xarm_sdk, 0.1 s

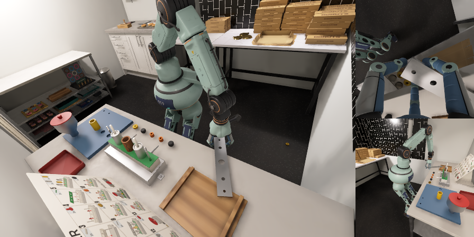R 173 435 791, -6 -6 -100, 87 49 -9, 38, tips 0 -27 146, 24 14 147, -23 14 147. Base. Camera 633 653 1397, -54 -53 -65, -58 79 -17
arm.set_servo_cartesian([173.0, 434.6, 791.1, -175.1, 1.4, 119.8])
arm.set_gripper_position(229)
arm.move_thumb(0.0, -26.9, 146.4)
arm.move_index(23.7, 13.9, 146.9)
arm.move_middle(-23.3, 13.8, 146.5)
base.move(0.0, 0.0, 0.0)

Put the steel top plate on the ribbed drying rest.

arm.set_servo_cartesian([173.0, 434.6, 796.1, -175.1, 1.4, 119.8])
arm.set_gripper_position(228)
arm.move_index(23.9, 13.9, 146.4)
arm.move_middle(-22.9, 13.6, 146.6)
